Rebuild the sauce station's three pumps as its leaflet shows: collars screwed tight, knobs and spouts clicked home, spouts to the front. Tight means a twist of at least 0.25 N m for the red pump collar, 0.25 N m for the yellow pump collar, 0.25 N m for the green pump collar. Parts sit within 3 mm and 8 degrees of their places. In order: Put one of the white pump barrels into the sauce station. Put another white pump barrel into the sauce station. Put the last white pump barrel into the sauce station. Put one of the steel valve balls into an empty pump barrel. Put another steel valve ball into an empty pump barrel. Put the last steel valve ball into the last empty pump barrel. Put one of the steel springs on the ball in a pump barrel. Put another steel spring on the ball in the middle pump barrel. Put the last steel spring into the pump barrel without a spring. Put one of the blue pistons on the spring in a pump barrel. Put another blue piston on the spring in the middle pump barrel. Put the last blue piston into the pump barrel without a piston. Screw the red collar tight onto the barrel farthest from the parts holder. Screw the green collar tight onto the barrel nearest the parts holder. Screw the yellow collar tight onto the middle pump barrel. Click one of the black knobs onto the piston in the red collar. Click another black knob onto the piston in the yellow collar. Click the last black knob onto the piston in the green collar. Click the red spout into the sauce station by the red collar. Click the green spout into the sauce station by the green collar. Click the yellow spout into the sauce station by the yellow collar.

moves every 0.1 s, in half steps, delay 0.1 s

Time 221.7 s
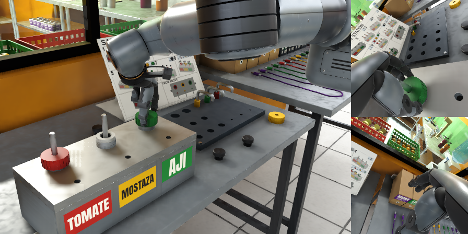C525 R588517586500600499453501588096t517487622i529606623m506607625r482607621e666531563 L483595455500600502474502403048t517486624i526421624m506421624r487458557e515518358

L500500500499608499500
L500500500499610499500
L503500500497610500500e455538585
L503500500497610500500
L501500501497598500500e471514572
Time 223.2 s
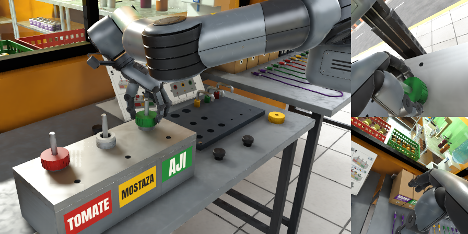C525 R588517586501600499453501588096t517487622i529606623m506607625r482607621e665531563 L483595455502600500403502523051t517488624i526421625m506421625r486457556e498534388

L499500501500456500500t500501500i500497500m500497500
L500500500500426500500t500505500i501493500m500493500r500500502
L500500497500402500500t500507500i501492500m500493500r500501505
R500498497 L500498494500392500500t500504500r500502506
L500498497500390500500i500498500r500502506
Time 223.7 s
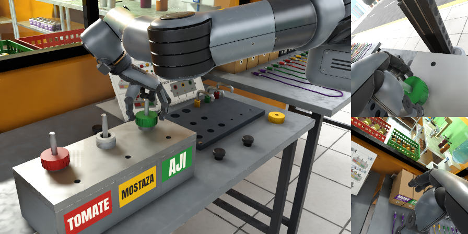C525 R588517586501600499453501588096t517487622i529606623m506607625r482607621e666531563 L483595455502600500404502471062t517493624i527414625m506415625r487459558e502530378

L501498499501390501500m500499500r500500505
L501500501501392501500r500500504
R501500501 L501500501501406501500
L501500499503420500500
L499500499501428501500
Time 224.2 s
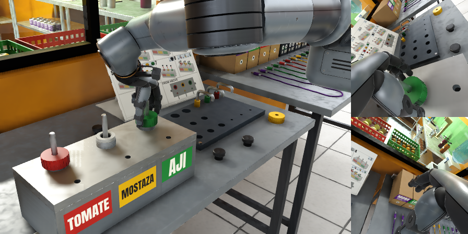C525 R588517586500600499453501588096t517487622i529606623m506607625r482607621e665531563 L483595455500600501471501404066t517495624i527412625m506412625r487460566e513515360

L500500500501436501500
L501500501503444503500
L503500500501448501500
L504500501501446501500
L503500503501438501500e507524490
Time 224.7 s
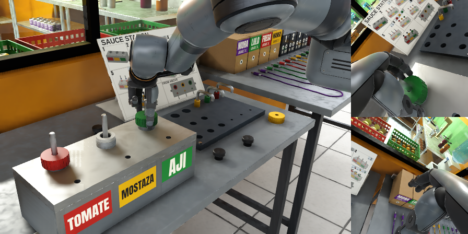C525 R588517586501600499453501588096t517487622i529606623m506607625r482607621e666531563 L483595455500600501529501404066t517495624i527412625m506412625r487460566e519507356

L503500503501428501500
L500500500501424501500e499564490
L499496501503432503500
L500498500501444501500
L499500501500466500500
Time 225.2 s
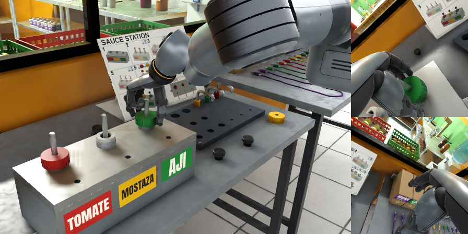C525 R588517586501600499453501588096t517487622i529606623m506607625r482607621e665531563 L483595455498600501580502440066t517495624i527412625m506412625r487460566e520519354

hold
L500500500
hold
Lt500498500i500503500m500503500
Lt500495500i500505500m500505500
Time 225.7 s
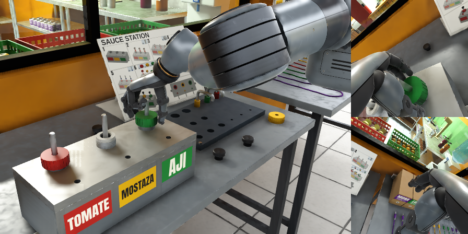C525 R588517586501600499453501588096t517487622i529606623m506607625r482607621e665531563 L483595455498600501588502452066t517495624i527412625m506412625r487460566e519525355

Lm500505500
Lt500496500i500505500m500505500
Lt500496500i500505500m500505500
Lt500496500i500505500m500505500
Lt500496500i500499500m500502500
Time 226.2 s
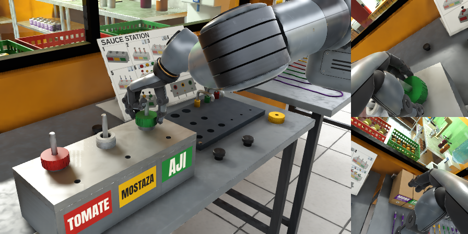C525 R588517586501600499453501588096t517487622i529606623m506607625r482607621e665531563 L483595455498600501588502452054t517490624i527419625m506419625r487460566e519525355

Lt500496500i500499500m500499500
Lt500497500i500502500m500502500
Lt500491499i500506500m500506499r500499498
Lt500486498i499509499m500510498r500500497
Lt501486498i499509499
L500500500500504500500t501484498i499510499m500510498r500500497
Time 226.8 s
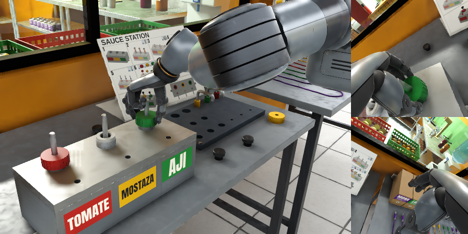C525 R588517586501600499453501588096t517487622i529606623m506607625r482607621e665531563 L483595455498600501588502452049t517486624i527420625m506421625r487460564e519525355

L501500499500522500500r500500497
L501500499500544500500
L503500500500562500500r500500497
L503502500499574499500
L501502499499574499500
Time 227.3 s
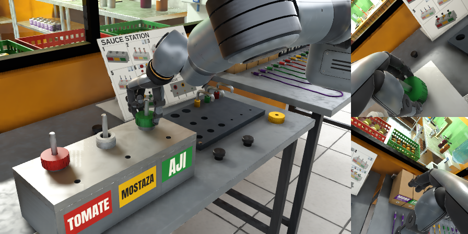C525 R588517586501600500453501588096t517487622i529606623m506607625r482607621e665531563 L483595455498600501565502424048t517486624i527420625m506421625r487460560e520515354

L501500499500566500500r500499498
L501500499500558500500
L500502497500556500500
L501502499500558500500t502484498r500499499
L501502499499562499500
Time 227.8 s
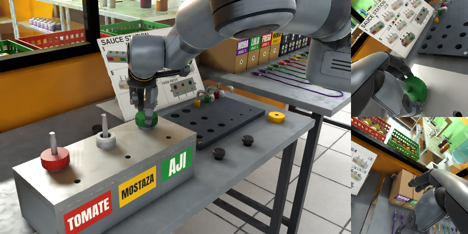C525 R588517586500600499453501588096t517487622i529606623m506607625r482607621e665531563 L483595455499600502512502401048t517486624i527421625m506421625r487459558e519509356

L501500499499568499500e475536517
L503500500500574497500
L503500500500588497500
L503500500500602500500
L501500499500610500500e452566568
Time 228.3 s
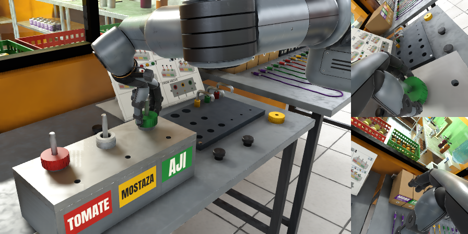C525 R587517586500600500453501588096t517487622i529606623m506607625r482607621e665531563 L483595455501600502444502417048t517486624i526421625m506422625r487458557e512521362

L501500499499610499500
L503500500497610500500e458538585
L503500500499606501500
L501500499499588501500
L501500499499562501500e483506545
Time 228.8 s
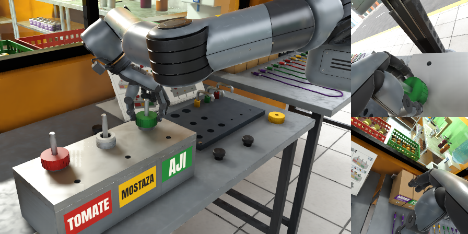C525 R587517586501600500453501588096t517487622i529606623m506607625r482607621e665531563 L483595455503600501400503503048t517487624i526422625m506423625r487458557e500534382

L501500499499534501500
hold
hold
L501500499499498501500t500487499i500505500m500505499r500499499
Lt500496500i500502500m500502500r500499500
L501500499499496501500t500501500i500499500m500499500r500501500
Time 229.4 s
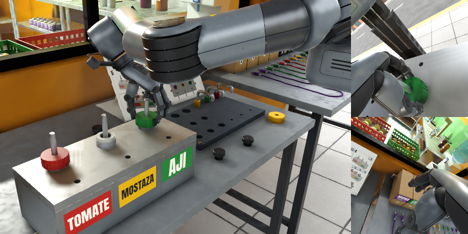C525 R587517586501600499453501588096t517487622i529606623m506607625r482607621e665531563 L483595455503600500403503524049t518487624i526422625m506423625r487458557e498535388

L501500499500492500500t500501500i500499500m500499500r500501501
L500500497500476500500t500501500i500498500m500498500
L499500499500456500500t500501500i500497500m500497500
L499500499500426500500t501504500i501493500m500493500r500500501
L500500497500402500500t500507500i501492500m500491500r500501505
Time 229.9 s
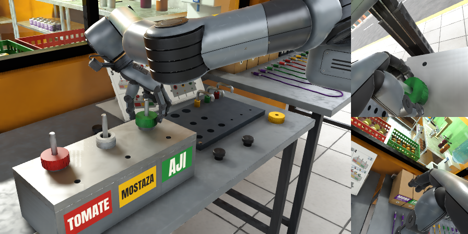C525 R588517586501600499453501588096t517487622i529606623m506607625r482607621e666531563 L483595455503600500400503507054t517491624i527420625m506421625r487458557e499534385

L500500497501392501500t500504500r500502506e536458418
L501498499501390501500r500501506
L500498500501390501500r500500505
L500500500501392501500t499499500
L500500500501406501500r500500502
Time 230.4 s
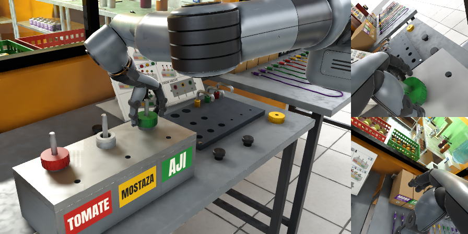C525 R588517586501600499453501588096t517487622i529606623m506607625r482607621e665531563 L483595455501600501439502421067t517495624i527412625m506412625r487460565e509523365

L501500499501420501500
L500500500501428501500
L500500500501436501500
L501498501501442501500
L503500503501446501500
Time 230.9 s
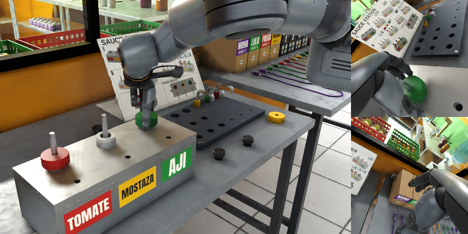C525 R588517586501600499453501588096t517487622i529606623m506607625r482607621e665531563 L483595455500600501509501400066t516495624i527412625m506412625r487460567e518509357

L504500501501448501500
L504500501501440501500e511530483
L501500501501426501500
L500500500503420503500e503580486
L499496501503430503500
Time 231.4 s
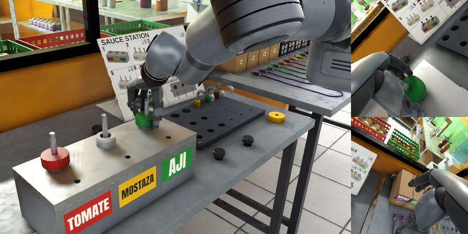C525 R588517586501600499453501588096t517487622i529606623m506607625r482607621e665531563 L483595455500600500561500421066t516495624i527412625m506412625r487460567e520514354

L500498500501444501500
L499500501500470500500
hold
hold
hold
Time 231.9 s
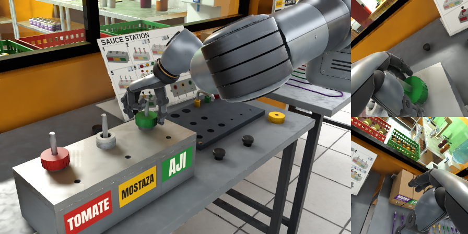C525 R588517586501600499453501588096t517487622i529606623m506607625r482607621e665531563 L483595455498600501588502452066t516495624i527412625m506412625r487460567e520528354

hold
hold
L503502500
hold
L501500499
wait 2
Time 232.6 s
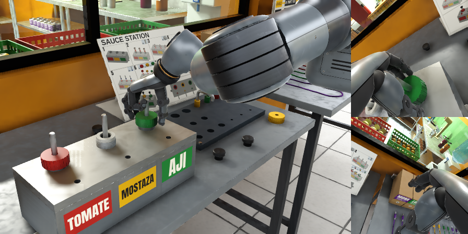C525 R588517586501600499453501588096t517487622i529606623m506607625r482607621e665531563 L483595455498600501587502452066t516495624i527412625m506412625r487460567e520528354

Lt500498500i500502500m500503500
Lt500497500i500503500m500505500
Lt500497500i500503500
Lt500497500i500504500m500505500
Lt500497500m500505500
Lt500497500i500504500m500505500
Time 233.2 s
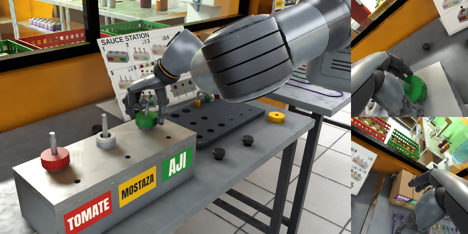C525 R588517586500600499453501588096t517487622i529606623m506607625r482607621e665531563 L483595455498600501587502452059t517492624i527415625m506417625r487460567e520528354

Lt500497500i500504500m500500499
Lt500496500i500504500m500499500
Lt500496500i500499500
Lt500496500
Lt500496500
Lt500500499m500501500
Lt501495499i500504499m500505499r500500499
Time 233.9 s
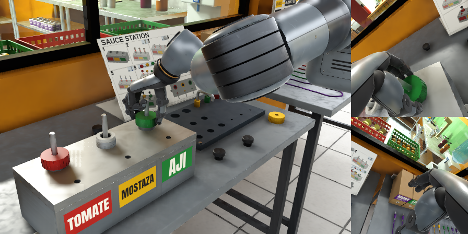C525 R588517586500600499453501588096t517487622i529606623m506607625r482607621e665531563 L483595455498600501587502452053t517486624i527417625m506417625r487460567e520528354

Lt501489498i499507499m500508498r500500497
L500500500500504500500t501485498i499508499m500508498
L500500500500524500500r500500497
L500500500500546500500t501484498i499509500m500509499r500500497
L500500500500564500500r500500497
L501500499500576500500r500500497
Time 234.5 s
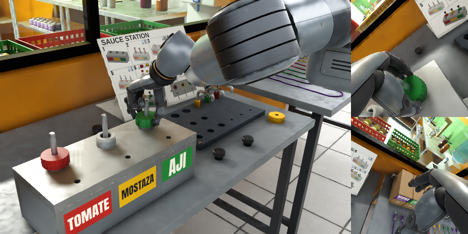C525 R588517586500600500453501588096t517487622i529606623m506607625r482607621e665531563 L483595455498600501574502432049t517484623i527419625m506419624r487460562e521522353

L501500499500574500500
L500500500500564500500t502485498r500499497
L500500500499558499500
L499500499499556499500
L500502500499558499500r500499498
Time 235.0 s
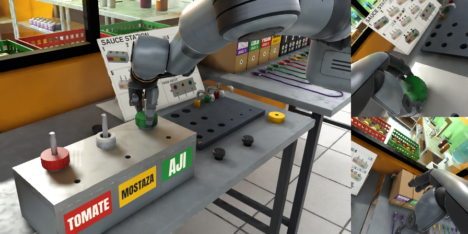C525 R588517586500600500453501588096t517487622i529606623m506607625r482607621e665531563 L483595455499600502520502402049t517484623i527419625m506420625r487459558e520509355

L501502499500566500500
L503500500500572500500e475546517
L501500501499580499500
L501500501499594499500
L501500501499604499500e454574561
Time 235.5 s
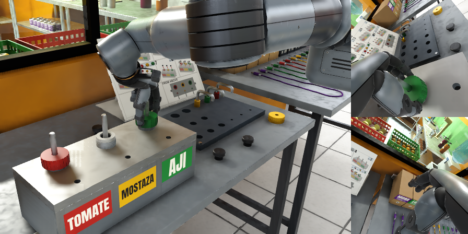C525 R587517586500600500453501588096t517487622i529606623m506607625r482607621e666531563 L482595455500600502455502411049t517485623i527419625m506420625r487458556e513520360

L501500501499610499500
L501500501499612499500e452548588
L503500500499610501500
L503500500499600501500e468520578
L503500500497580500500
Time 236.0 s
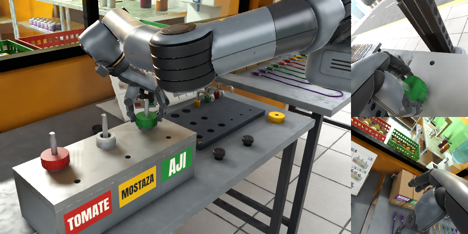C525 R587517586501600500453501588096t517487622i529606623m506607625r482607621e665531563 L482595455502600502400503491049t517486624i527420625m506421625r487458556e502535380

L503500500499554501500e485496538
L503500500499526501500
hold
hold
Lt499485498i500505499m500505498r500499500
L501500499499498501500t500494500i500502500m500502500
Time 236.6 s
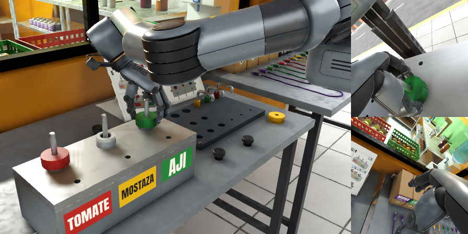C525 R587517586501600499453501588096t517487622i529606623m506607625r482607621e665531563 L482595455503600500403503524049t518486624i527420625m506421625r486458556e498535389

Lt500501500i500499500m500499500r500501500
L501500499499494501500i500499500m500499500r500501500
L501500499500476500500t500501500i500498500m500498500
L501500499500454500500t500501500i500497500m500498500
L501500496500426500500t501504500i500495500m500495500r500500501
L501500496500402500500t500507500i501494500m500493500r500501505e528470426
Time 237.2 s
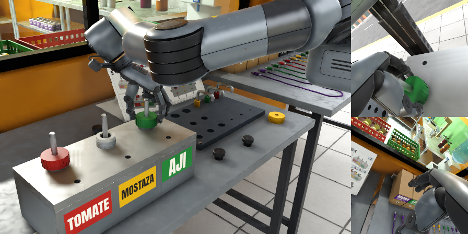C525 R588517586500600499453501588096t517487622i529606623m506607625r482607621e665531563 L483595456503600500400503507055t517489624i527418625m506419625r487458556e499535385

R500498497 L500500494501390501500r500501507
L500500497501388501500t499503500r500501507
R503500500 L500500500500390500500r500501505
L501498501500394500500t500499500r500500503
L500500500501406501500r500500502
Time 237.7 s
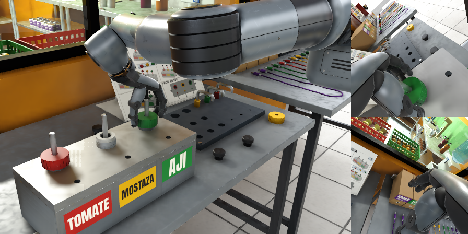C525 R588517586500600499452501588096t517487622i529606623m506607625r482607621e665531563 L483596455501600501438502421067t517495624i527412625m506412625r487460564e509524365

L500500500501420501500
L499500499501426501500r500500501
L500500500501434501500
L503500500503442503500
L504500501503446503500
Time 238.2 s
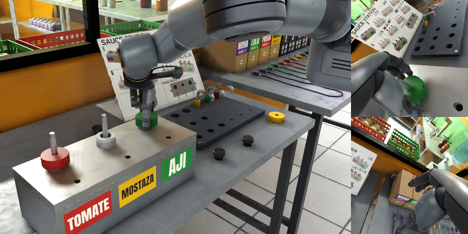C525 R588517586501600499453501588096t517487622i529606623m506607625r482607621e666531563 L482596455500600501509501400066t517495624i527412625m506412625r487460566e517510357

R500500500 L504500501501448501500
L503500503501438501500e510536484
L501500501501424501500e508566483
L499500499503418500500
L499496501503428503500
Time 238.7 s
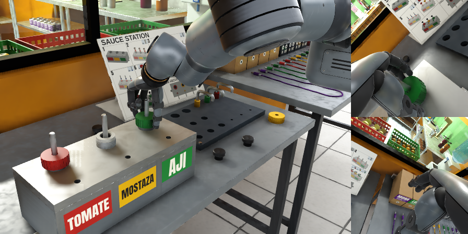C525 R588517586501600499453501588096t517487622i529606623m506607625r482607621e666531563 L483596455499600500562501422066t517495624i527412625m506412625r487460567e520515354

L501498501501446501500
L500500500500472500500
hold
hold
Lm500501500
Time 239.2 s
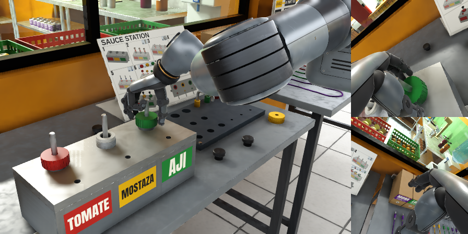C525 R588517586501600499453501588096t517487622i529606623m506607625r482607621e665531563 L483595455498600501588502452066t517495624i527412625m506412625r487460567e520529354

Lt500496500i500504500m500505500
hold
Lt500496500m500505500
Lt500496500i500504500m500505500
Lt500496500i500504500m500505500
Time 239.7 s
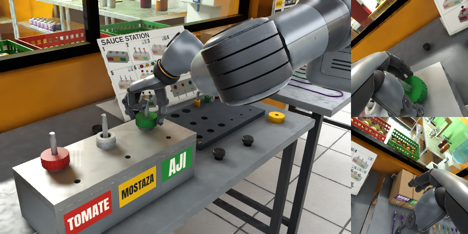C525 R588517586501600499453501588096t517487622i529606623m506607625r482607621e665531563 L483595455498600501588502452058t517491624i527416625m506417625r487460567e520529354

Lt500496500i500504500m500505500
Lt500496500i500505500m500500499
Lt500496500
L503500500t500499500i500501500m500502500
Lt500493499i500503499m500506499r500500498
Lt501487498i500506499m500509498r500500497
Lt501485498i499508499m500510498
L500500500500516500500t501485498i499509499m500511498r500500497
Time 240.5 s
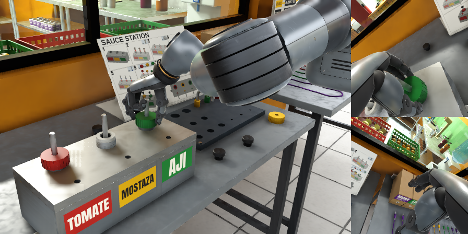C525 R588517586501600499453501588096t517487622i529606623m506607625r482607621e665531563 L483595455498600501588502452050t517486623i527420625m506420624r487460565e520529354

L500500500500540500500r500500497
L503500500500560500500
L503502500499572499500r500500497
L503502500499576499500
L501500499500570500500
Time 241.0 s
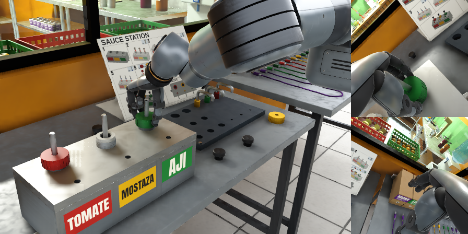C525 R588517586501600500453501588096t517487622i529606623m506607625r482607621e665531563 L483596455499600501562502421049t516486623i527421624m506420624r487460561e521516353

L501500499500560500500r500499497
L499500499500556500500
L500500500499556499500
L501500499499564499500
L501500499499572499500t501484498r500498499
